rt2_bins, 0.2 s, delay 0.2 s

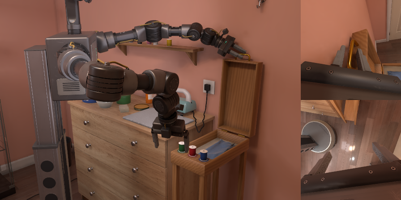R 442 -396 1007, 13 25 -96, 89 -45 0, 110. L 905 152 1270, 80 -41 -43, -60 -51 -62, 30. Base. Camera 288 -1469 1519, 7 96 -29, 100 -8 -2

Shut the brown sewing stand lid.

0 128 128 128 128 128 128 1 128 128 128 128 128 128 238 128 128 128
